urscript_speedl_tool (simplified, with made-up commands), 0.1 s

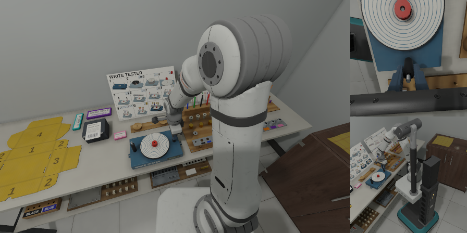R -6 598 411, 0 100 1, -27 -1 96, 19. Base. Camera 1544, 0 74 68, 100 0 0

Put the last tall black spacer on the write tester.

speedl(in_tool([0.000, 0.000, 0.009, 0.00, 0.00, 0.00]), a=5)
rq_move(225)
set_base([0.000, 0.000, 0.00])
